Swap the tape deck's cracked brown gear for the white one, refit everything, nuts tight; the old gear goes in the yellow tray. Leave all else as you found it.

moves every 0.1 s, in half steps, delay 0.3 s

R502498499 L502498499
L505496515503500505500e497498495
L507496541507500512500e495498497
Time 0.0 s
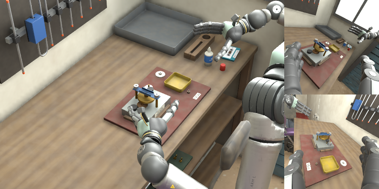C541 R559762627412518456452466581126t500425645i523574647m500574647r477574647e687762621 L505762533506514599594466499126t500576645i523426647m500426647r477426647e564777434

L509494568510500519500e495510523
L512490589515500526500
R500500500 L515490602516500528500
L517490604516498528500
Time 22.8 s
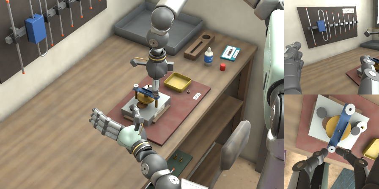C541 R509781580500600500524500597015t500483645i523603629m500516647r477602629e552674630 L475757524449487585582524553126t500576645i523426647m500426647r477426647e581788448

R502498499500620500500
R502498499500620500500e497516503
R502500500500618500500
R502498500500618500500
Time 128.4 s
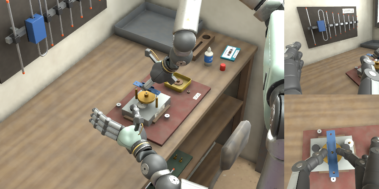C541 R501779587452582532556500583017t500482645i523589640m500517646r477578645e544666612 L475757524449486585582524553126t500576645i523426647m500426647r477426647e581789448

R501504496494502501500i500500499r500503499e500516516
R501508496i500499500r500501499e499526522
R502512499i500496502e496528518
R502514499e494524509
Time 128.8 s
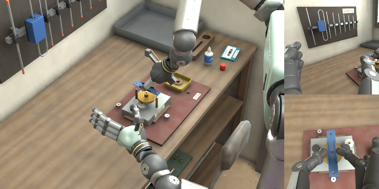C541 R501779587452582532556500583018t500482645i523590639m500517646r477583643e544666613 L475757524449486585582524553126t500576645i523426647m500426647r477426647e581789448

R502514499
R502512499500500500500
R502510500
R502506500
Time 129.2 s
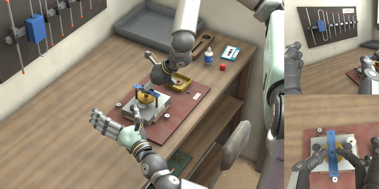C541 R501782586452583530556502583018t500482645i523587640m500517646r477583642e543671616 L475757524449487585582524553126t500576645i523426647m500426647r477426647e581789448

hold
hold
Rt500504499m500495499
Rt500501500m500498500
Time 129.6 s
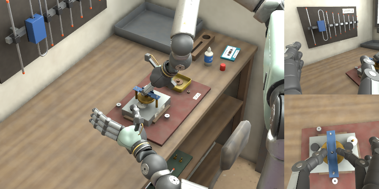C541 R501785586452583530556502583018t500482645i523585641m500517646r477584642e542673616 L475757524449486585582524553126t500576645i523426647m500426647r477426647e581789448

Rt500499500m500501500
hold
Rt500499500
Rt500498500m500501500
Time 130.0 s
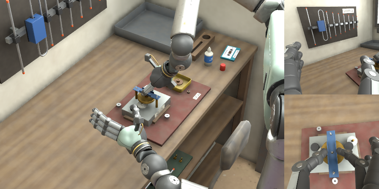C541 R501785586452583530556502583018t500482645i523585641m500518647r477584642e542673616 L475757524449486585582524553126t500576645i523426647m500426647r477426647e581789448

Rt500497500m500503500
hold
Rt500497500i500506497m500501500r500506497
Ri500511493r500511493
Ri500512492m500500499r500514490
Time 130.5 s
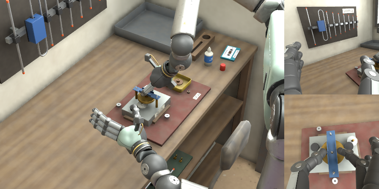C541 R501785586452583530556502583024t500479645i523585641m500520647r477584642e542673616 L475757524449486585582524553126t500576645i523426647m500426647r477426647e581789448

R502488500t500498500i500510492m500502500r500512491
R500474500500500498500t500501500i500507494m500499500
R489462502496496489500i500505496r500506496
R476460505493490478500
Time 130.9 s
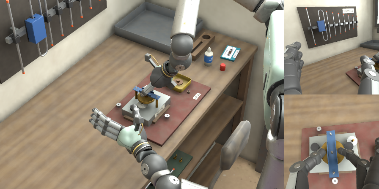C541 R501785586452583530556502583026t500477645i523596635m500521646r477595635e542673616 L475757524449486585582524553126t500576645i523426647m500426647r477426647e581789448

R457468507490484471500
R443482507488480464500e513520534
R436500510486480464500e495536519
R436518512485480466500
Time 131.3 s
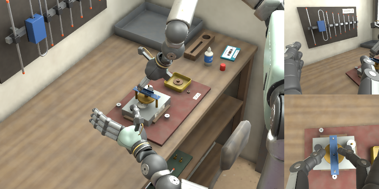C541 R496777587463590524551498586025t500478645i523603629m500520647r477603629e549668623 L475757524449486585582524553126t500576645i523426647m500426647r477426647e581789448

R440536509484480470500
R445550506485482474500
R455562506488486479500
R464566504490490483500
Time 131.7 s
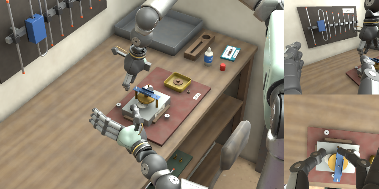C541 R483779589483598511538496592025t500478645i523602630m500520647r477602629e547674624 L475757525449487585582524553126t500576645i523426647m500426647r477426647e581788448

R479558503492492490500e471562473
R489540502497496495500e483546484
R498518501e492526492
Re497506495
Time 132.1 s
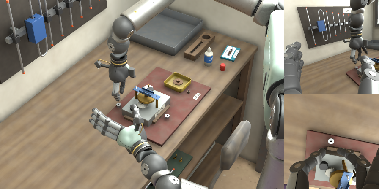C541 R474793590499600501529500596025t500478645i523602630m500520647r477602629e538685616 L475757524449487585582524553126t500576645i523426647m500426647r477426647e582788448

R504498501
hold
R502500500
R502506500
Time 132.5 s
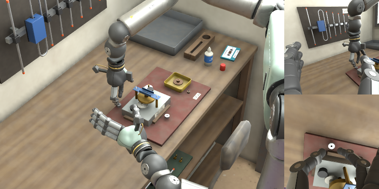C541 R473797590500600500528500596025t500478645i523602630m500520647r477602629e536691614 L475757524449486585582524553126t500576645i523426647m500426647r477426647e582789448

R502514500
R502518499
R502520499
R502518500
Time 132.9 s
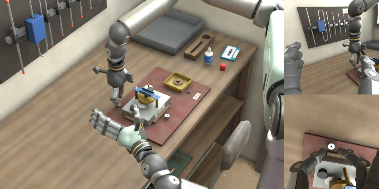C541 R474799590500600500528500596025t500478645i523602630m500520647r477602629e536692614 L475757524449486585582524553126t500576645i523426647m500426647r477426647e581789448

R502516500t500503500m500498500
R502510500t500506500m500495500
R502506500
Rt500506500m500495500
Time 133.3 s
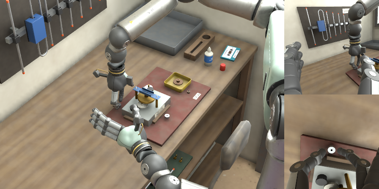C541 R474803590500600500528500596024t500478645i523602630m500520647r477602629e535694613 L475757524449486585582524553126t500576645i523426647m500426647r477426647e581789448

Rt500506500m500495500
Rt500501500m500499500
Rt500504498m500493497
Rt500508496i500497503m500487494r500496503
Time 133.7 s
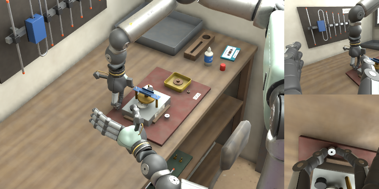C541 R474804590500600500528500596014t500484646i523602630m500516647r477602629e535695613 L475757524449486585582524553126t500576645i523426647m500426647r477426647e581789448

R502492500t500511495i500493506m500483492r500493506
R504482501500498500500i500492506m500484493
R508460500500492500500i500493506r500494505
R516438502500486500500i500494505r500494505
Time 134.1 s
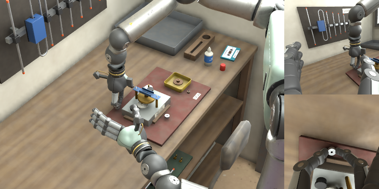C541 R474804590500600500528500596012t500485645i523601631m500514646r477600631e535695613 L475757524449486585582524553126t500576645i523426647m500426647r477426647e581789448

R532416505500474500500i500493504r500494505
R547408509498462500500
R559416510498456500500i500498502r500497502
R561436510500456500500
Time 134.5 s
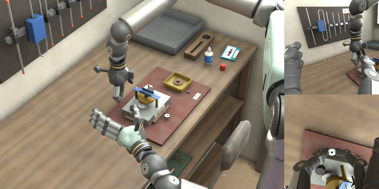C541 R477792591500600500517500599011t500485645i523591638m500514646r477592638e539686617 L475757524449486585582524553126t500576645i523426647m500426647r477426647e581789448

R549464509500466500500
R534486506500476500500
R518496502i500498501r500501499
R506498499500496498500
